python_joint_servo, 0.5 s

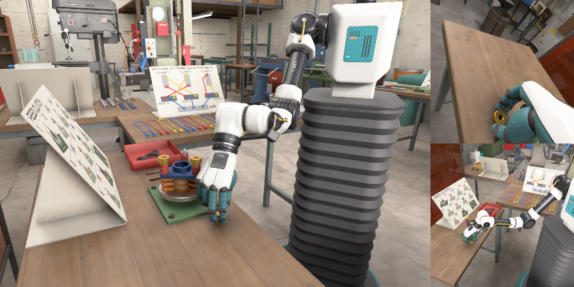R joints 34 3 72 5 -68 -4, 623 -248 18, 0 0 -100, 100 6 0, 22, tips 15 28 125, 24 65 126, 6 65 127, -10 40 66, -22 39 60. Torso joints 397. Base. Camera 1135 -44 373, -87 -38 -33, -40 92 1
arm.servo_j([0.587, 0.053, 1.258, 0.093, -1.186, -0.077])
arm.gripper.move(0.022)
arm.move_thumb(0.015, 0.028, 0.125)
arm.move_index(0.024, 0.065, 0.126)
arm.move_middle(0.006, 0.065, 0.127)
arm.move_ring(-0.010, 0.040, 0.066)
arm.move_little(-0.022, 0.039, 0.060)
torso.move(0.397)
base.move(0.000, 0.000, 0.000)

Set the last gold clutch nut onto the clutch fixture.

arm.servo_j([0.585, 0.055, 1.258, 0.095, -1.185, -0.077])
arm.gripper.move(0.005)
arm.move_thumb(0.017, 0.050, 0.118)
arm.move_index(0.022, 0.055, 0.123)
arm.move_middle(0.006, 0.054, 0.122)
arm.move_ring(-0.010, 0.040, 0.062)
arm.move_little(-0.020, 0.039, 0.056)
base.move(0.000, 0.000, 0.001)
